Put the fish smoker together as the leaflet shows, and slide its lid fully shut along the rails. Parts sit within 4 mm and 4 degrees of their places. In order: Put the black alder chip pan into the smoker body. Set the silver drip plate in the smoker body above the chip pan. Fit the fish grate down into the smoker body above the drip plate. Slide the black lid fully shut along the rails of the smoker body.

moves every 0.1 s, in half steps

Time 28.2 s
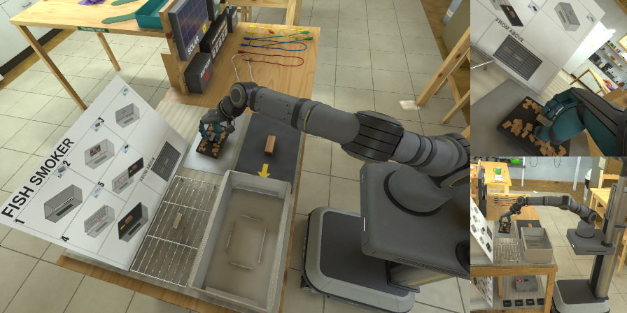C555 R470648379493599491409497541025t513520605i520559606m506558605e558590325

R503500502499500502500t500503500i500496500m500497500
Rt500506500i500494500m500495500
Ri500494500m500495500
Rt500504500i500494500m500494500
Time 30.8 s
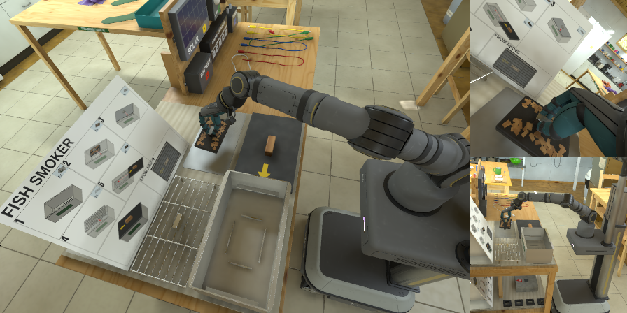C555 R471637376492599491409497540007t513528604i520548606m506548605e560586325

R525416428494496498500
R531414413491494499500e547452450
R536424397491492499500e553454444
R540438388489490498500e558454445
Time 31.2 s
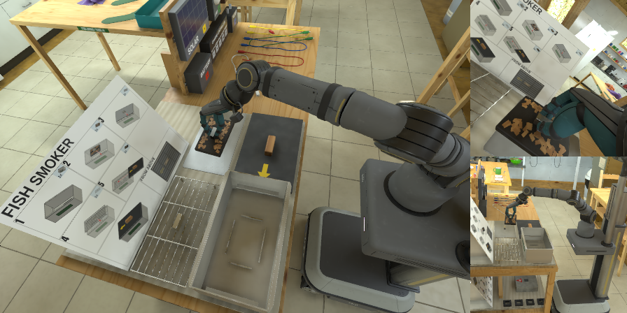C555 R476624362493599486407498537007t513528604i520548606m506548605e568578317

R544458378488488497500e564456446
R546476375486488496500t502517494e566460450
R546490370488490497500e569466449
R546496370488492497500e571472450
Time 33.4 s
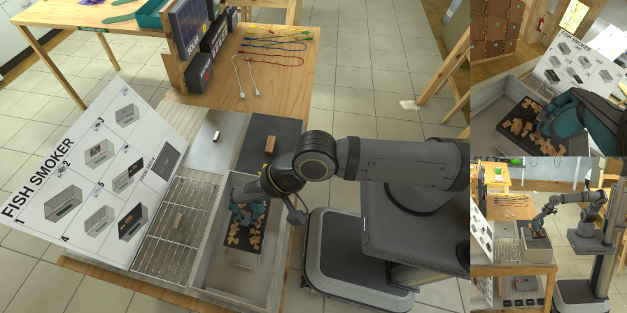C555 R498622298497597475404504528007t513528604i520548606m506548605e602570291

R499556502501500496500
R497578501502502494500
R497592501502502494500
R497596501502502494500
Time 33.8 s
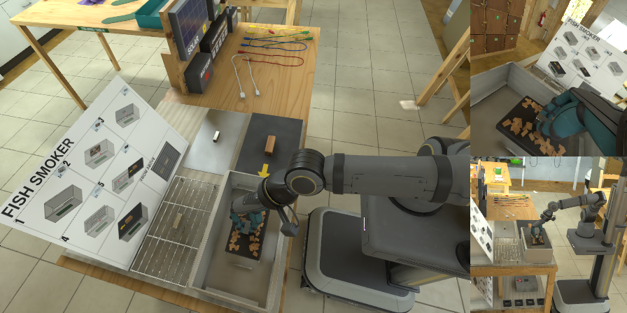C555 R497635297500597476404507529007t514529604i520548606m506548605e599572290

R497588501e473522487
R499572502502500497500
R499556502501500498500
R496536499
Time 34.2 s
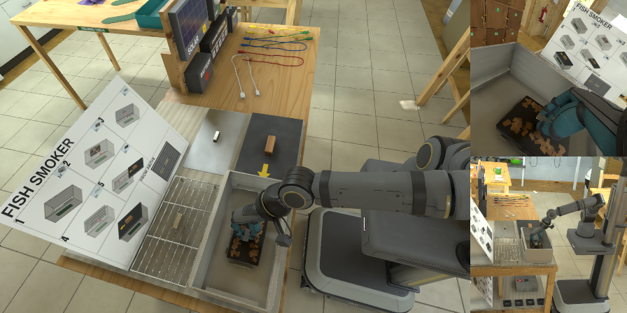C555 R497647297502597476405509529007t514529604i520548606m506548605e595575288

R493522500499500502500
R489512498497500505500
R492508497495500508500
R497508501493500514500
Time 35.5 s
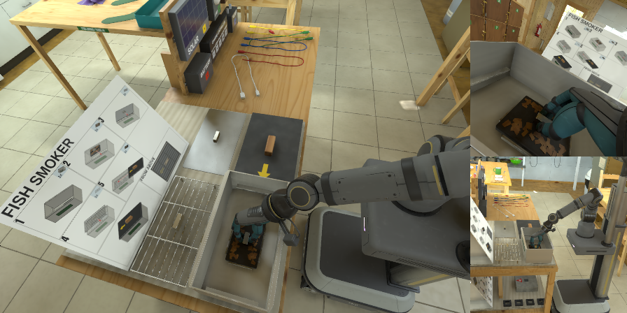C555 R497651297488595470404497528011t513526605i520550606m506550606e595569296

Rt500498500i500502500m500502500
Rt500494500i500507500m500507500
Rt500493500i500509500m500508500
Rt499495500
Ri500503500
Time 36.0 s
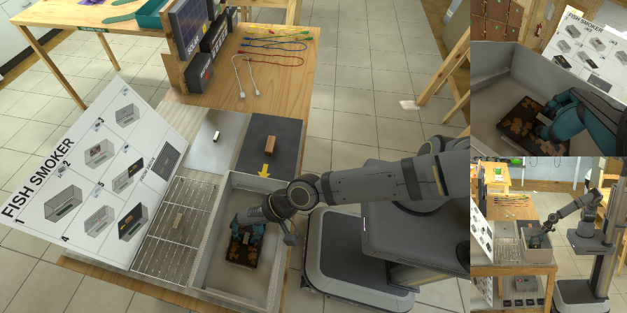C555 R497651297489595470404497528025t513520605i520558606m506558606e595569296

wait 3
R499498502
hold
R499496502
hold
hold
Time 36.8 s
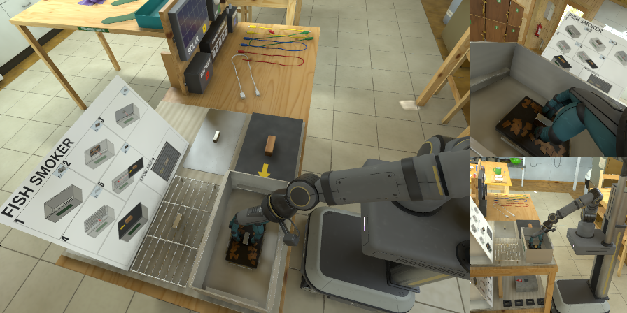C555 R496651297489595470404497528026t513520605i520558606m506559606e595569296

hold
R501486503
R499474509497500501500
R496452521488500504500
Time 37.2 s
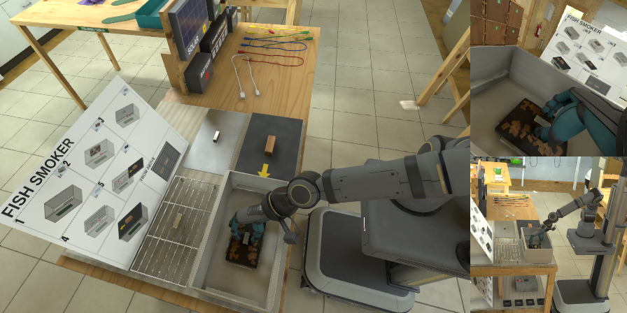C555 R496648297488594469404497528026t513520605i520558606m506559606e595568296

R491438539478498505500
R484424561467498507500e497464570
R480420578461498508500e491470573
R477420595457498510500e481480566
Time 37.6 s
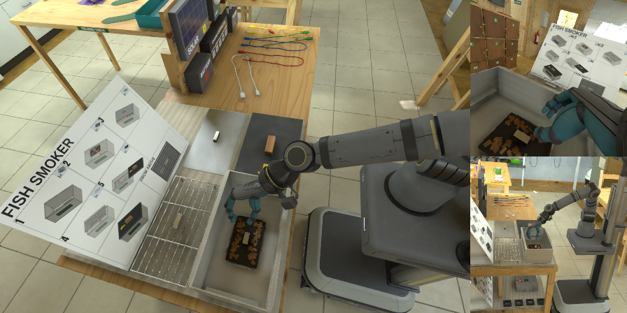C555 R494637306485587453404499528026t513520605i520558606m506559606e595563306

R473426607457498510500e466492556
R470440616460498510500i500500499m499500499e447508544
R468456622464498508500e430522538
R466476628472498506500e417536536
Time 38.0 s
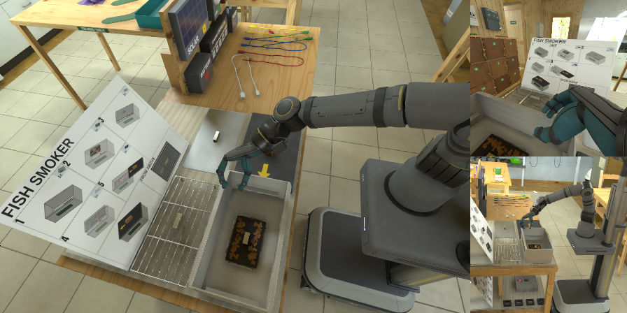C555 R489626324482574435404500527026t513519605i520558605m505558605e588563314

R465494630482498505500e410546539
R464512629496498502500
R465524627508498498500
R467532624518498495500
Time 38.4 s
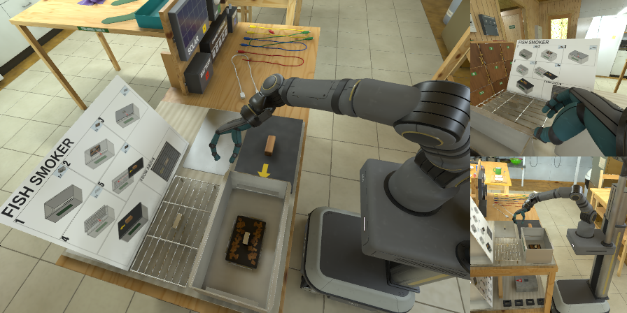C555 R483628345482572433403500525026t513519605i520558605m505559605e574571321

R466538621526500493500
R466542618534500491500
R465544616537500491500e447564544
R467546612543500490500e452566540
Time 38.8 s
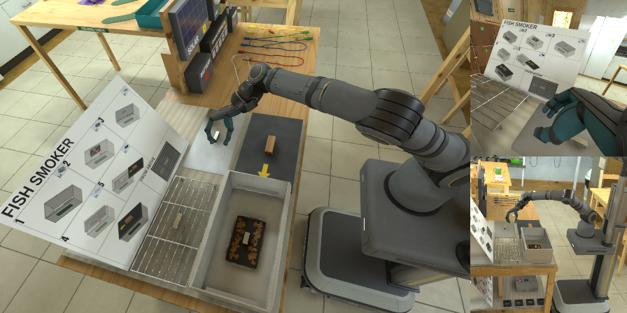C555 R478635365487584447403500524026t513519605i520558605m505559605e564581329

R469548606543502490500
R471546596542502491500
R474542583539502492500
R480530563530500494500
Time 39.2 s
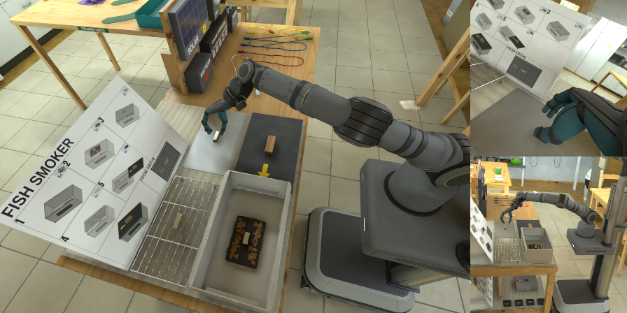C555 R473643381492594468403500525026t513519605i520558605m505559605e558591336

R486520543521500497500
R492510523
R497506512506500499500
hold
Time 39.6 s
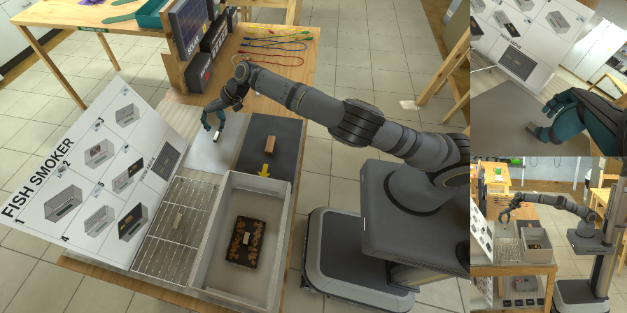C555 R472645386494596474403500525026t513519605i520558605m505559605e556594339

hold
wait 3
R502506501
R502516501
R503532499500502500500
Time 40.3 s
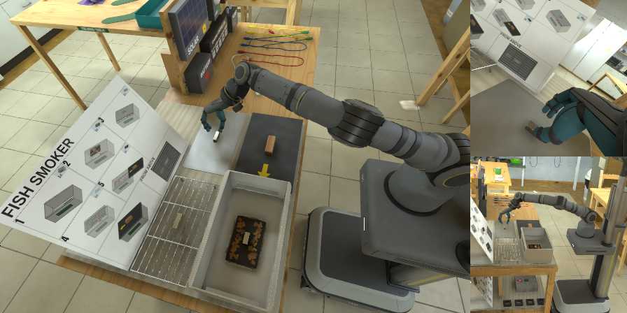C555 R472646386494597475403500525026t513519605i520558605m505559605e556595339

R503542499
R503542499
R503534502
hold
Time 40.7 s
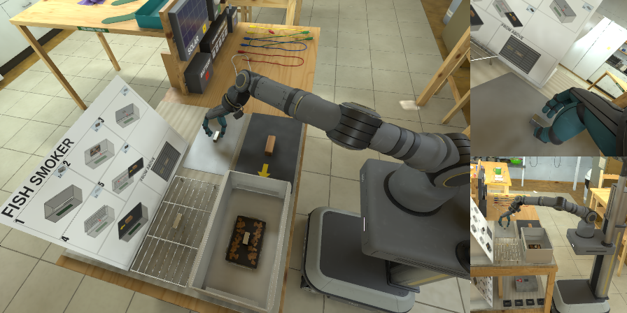C555 R473653386494597475403500526026t513519605i520558605m505559605e556596338

R502510501
hold
hold
hold
hold
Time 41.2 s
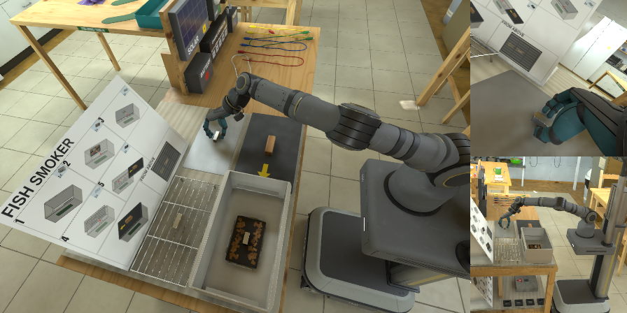C555 R473654386494597475403500526026t513519605i520558605m505559605e555597338

hold
R502498501501500503500t500502499i500501500
Rt501506499i500499500m500498500
Rt500502500m500499500
R500500500t500503500i500496500m500496500
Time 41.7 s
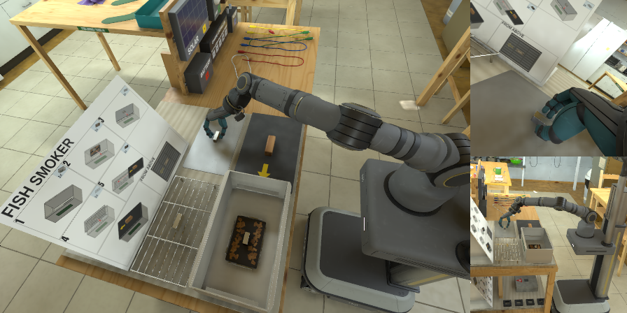C555 R473654386492597475403499526022t513523604i520558605m505557605e556596338

Rt500503500m500496500
Rt500503500i500496500m500496500
Rt500503500i500496500m500496500
Rt500503500i500496500m500496500
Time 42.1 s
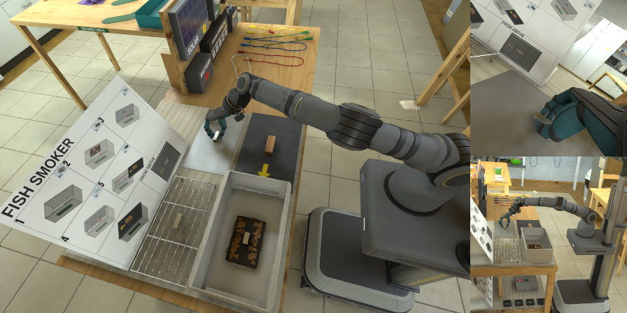C555 R473654386492597475403499526014t513526604i520553605m505552605e556596338

Ri500496500m500496500
Rt500503500i500496500m500496500
Rt500503500i500496500m500498500
Rt499500500i500499500m500499500
Rt500506498i499498499m500497498
Rt501512496i499495498m500494497
R502500501t502515494i499493497m500493496
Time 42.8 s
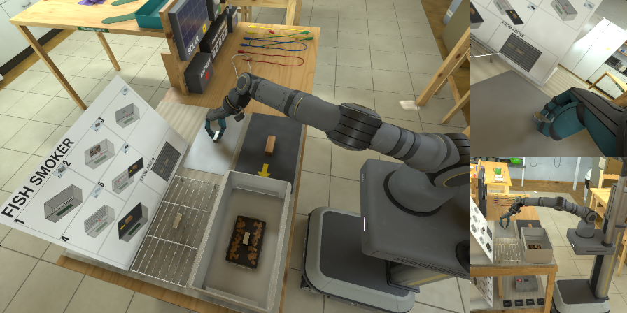C555 R473654386492597475403499526007t513529604i520549605m505549605e556596338

R502498501t501514495
R502486501i499493497m499492497
R501468498e502494494
R503436492501500498500e506482487
R504406486e513470484
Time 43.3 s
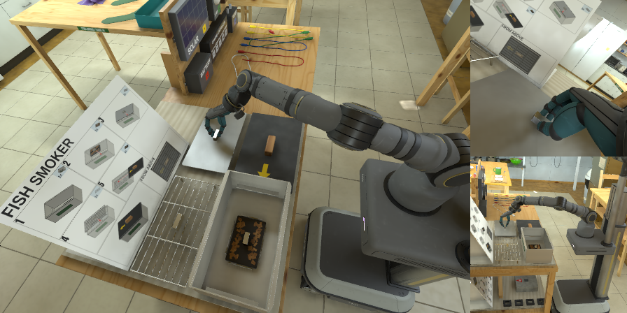C555 R473651386493597475403499526007t513529604i520549605m505549605e556595337

R506378480502500497500e517460485
R509364475503500495500
R510360466504500493500
R515366452503500492500
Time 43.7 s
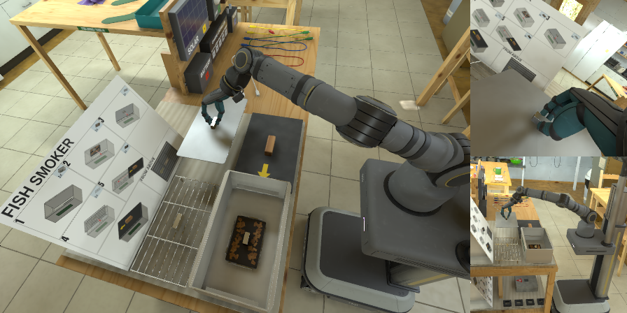C555 R474630382495597477403501526007t513529604i520549605m505549605e559588335

R521388428504500491500
R526414402506500487500e530460431
R533446380510500485500e533466405
R536472368510500485500e538474394
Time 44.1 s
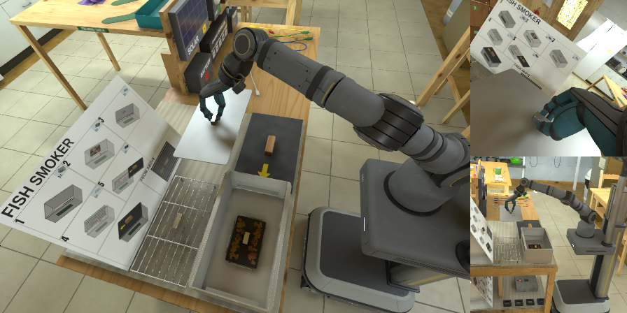C555 R478615368501598480404506526007t513529604i520549605m505549605e564581325

R536488364510500485500
R537496362508500484500
R537498362507500486500
R540498361506500487500e552496412
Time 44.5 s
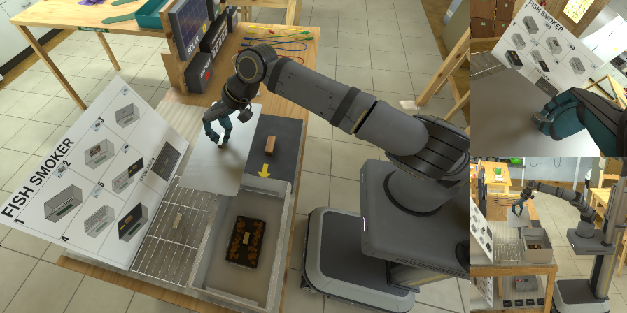C555 R484614345509598485404513527007t513529604i520549605m505549605e571578308

R540498361e557500416
R540498361503498495500
R539498363
R540496366
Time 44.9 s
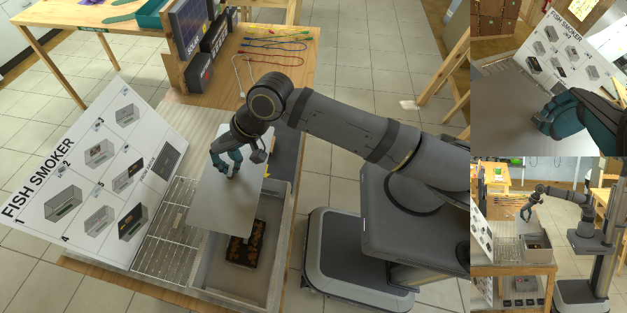C555 R490614322513598487405516526007t513529604i520549605m505549605e581578295

R538498372e556512443
R536498383
R526498409
R519496438
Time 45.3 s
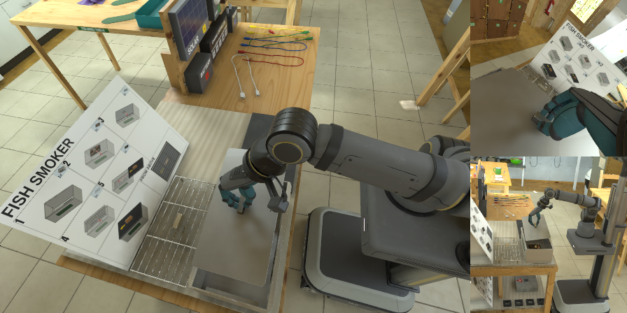C555 R496614302513598488405516526007t513529604i520549605m505549605e590580286

R509496468
R505496484
hold
hold
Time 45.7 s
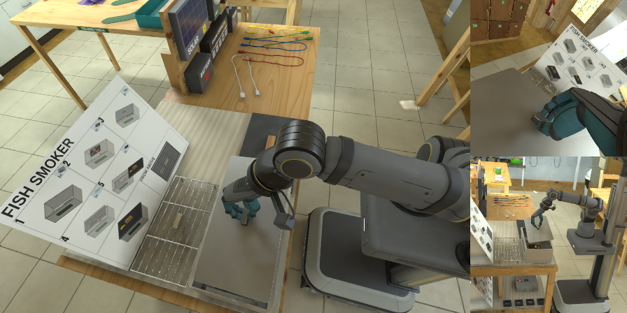C555 R497614297513598487405516526007t513529604i520549605m505549605e592580285

hold
hold
hold
R499506502502500497500t502514495i499493498m500492496
R498514503505500496500
